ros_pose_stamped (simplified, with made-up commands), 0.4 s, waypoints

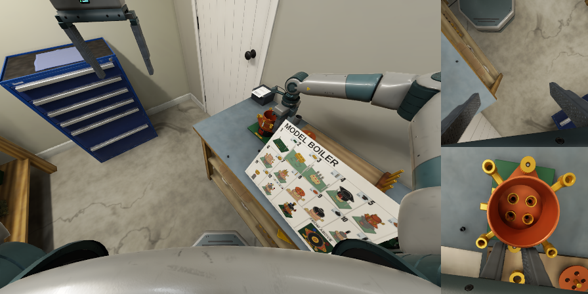R 668 -305 84, 0 -1 -100, 58 -82 0, 25. L 567 275 443, 0 0 -100, -16 99 0, 128. Base. Camera 130 -2 658, 59 0 -81, 0 -100 0
right_pose: {position: {x: 0.6681, y: -0.3046, z: 0.0836}, orientation: {x: 0.953, y: 0.303, z: -0.001, w: 0.002}}
right_gripper: {position: 0.0253}
left_pose: {position: {x: 0.5669, y: 0.2749, z: 0.4426}, orientation: {x: 0.079, y: -0.997, z: -0.001, w: 0.000}}
left_gripper: {position: 0.1280}
base: {forward: 0.0000, left: 0.0000, turn_left: 0.000}

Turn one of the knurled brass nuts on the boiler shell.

right_pose: {position: {x: 0.6557, y: -0.3181, z: 0.0846}, orientation: {x: 0.953, y: 0.304, z: 0.000, w: 0.001}}
right_gripper: {position: 0.0250}
left_pose: {position: {x: 0.5675, y: 0.2767, z: 0.4420}, orientation: {x: 0.079, y: -0.997, z: -0.001, w: 0.001}}
base: {forward: 0.0000, left: 0.0001, turn_left: 0.000}
